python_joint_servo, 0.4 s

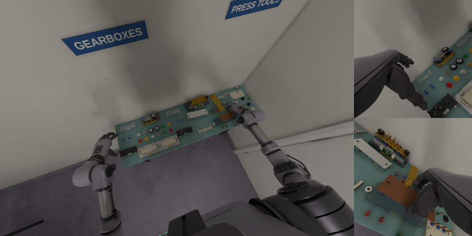R joints -11 38 84 44 -37 -6, 407 -520 93, 0 1 -100, 100 -1 0, 44, tips 15 16 124, 23 75 125, 5 75 125, -12 42 56, -28 39 51. L joints -14 14 123 22 -59 -7, 435 276 231, 21 -9 -97, -94 24 -23, 96, tips 15 12 123, 26 -105 124, 5 -106 125, -16 -106 122, -40 -102 103. Torso joints 646. Base. Camera 212 -19 933, 34 -13 -93, -35 -94 0
right.servo_j([-0.195, 0.671, 1.472, 0.762, -0.653, -0.099])
right.gripper.move(0.044)
right.move_thumb(0.015, 0.016, 0.124)
right.move_index(0.023, 0.075, 0.125)
right.move_middle(0.005, 0.075, 0.125)
right.move_ring(-0.012, 0.042, 0.056)
right.move_little(-0.028, 0.039, 0.051)
left.servo_j([-0.246, 0.247, 2.150, 0.382, -1.021, -0.117])
left.gripper.move(0.096)
left.move_thumb(0.015, 0.012, 0.123)
left.move_index(0.026, -0.105, 0.124)
left.move_middle(0.005, -0.106, 0.125)
left.move_ring(-0.016, -0.106, 0.122)
left.move_little(-0.040, -0.102, 0.103)
torso.move(0.646)
base.move(0.000, 0.000, 0.000)

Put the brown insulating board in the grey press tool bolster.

right.servo_j([-0.182, 0.654, 1.443, 0.768, -0.642, -0.122])
right.gripper.move(0.029)
right.move_thumb(0.017, 0.042, 0.118)
right.move_index(0.022, 0.061, 0.123)
right.move_middle(0.005, 0.062, 0.121)
right.move_little(-0.027, 0.039, 0.051)
